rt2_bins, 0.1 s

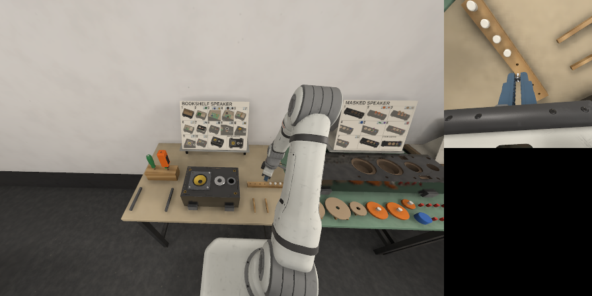R 514 -90 83, 1 0 -100, -87 50 -1, 8. Base. Head 2 44. Camera 6 153 816, 72 3 -70, 4 -100 0

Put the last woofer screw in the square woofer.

0 128 138 143 128 128 128 255 128 128 128 128 128
